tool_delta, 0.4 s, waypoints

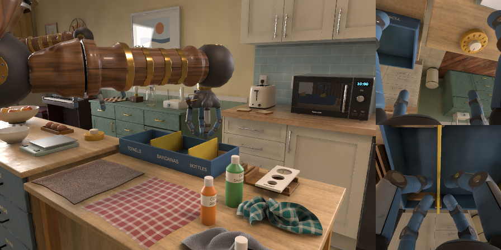R 67 287 1106, 0 100 0, -14 0 99, 35, tips 0 -27 179, 27 0 178, 0 27 179, -27 0 178. L -412 168 1272, 10 97 24, -92 18 -36, 195, tips 0 110 179, 110 0 179, 0 -110 179, -110 0 179. Base. Camera 437, 0 23 97, 100 0 0

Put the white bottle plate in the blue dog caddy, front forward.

R500500500500500500539t500471508i539500509m500529507r458500509 L500500500 B500500500
